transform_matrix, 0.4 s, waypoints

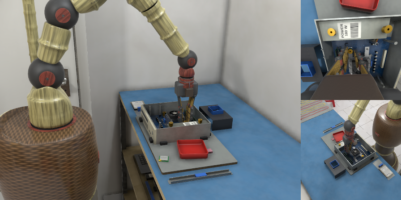R 597 69 61, 1 0 -100, -100 -4 -1, 21. Camera 184 -1145 686, 19 90 -39, 98 -20 1
matrix: 0.040 -0.999 0.011 0.597 -0.999 -0.040 0.000 0.069 0.000 -0.011 -1.000 0.061; gripper: 0.021

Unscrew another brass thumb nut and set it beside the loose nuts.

matrix: 0.041 -0.999 0.002 0.602 -0.999 -0.041 0.001 0.049 -0.001 -0.002 -1.000 0.060; gripper: 0.020
